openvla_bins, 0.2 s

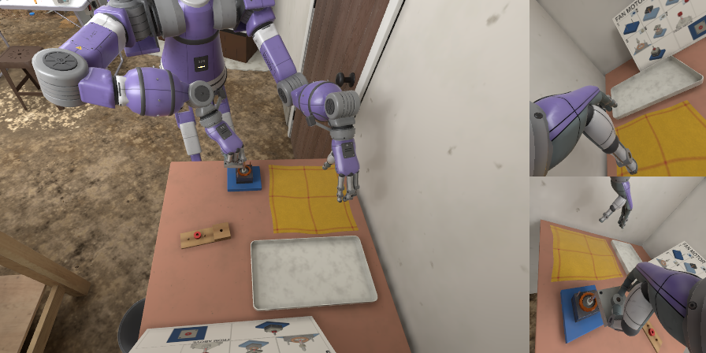R -102 -52 819, -6 61 79, 75 54 -37, 8, tips 18 30 107, 18 62 108, 7 45 63, -10 43 56. L 202 16 760, -6 60 80, -27 -78 57, 96, tips 15 12 123, 21 -106 124, 4 -106 125, -13 -107 122. Base. Camera 1564, 6 -60 -80

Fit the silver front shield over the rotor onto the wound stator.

144 120 134 128 128 128 0 128 128 128 128 128 128 128 128 128 128 128 128 128 128 128 128 128 128 255 128 128 128 128 128 128 128 128 128 128 128 128 128 128 128
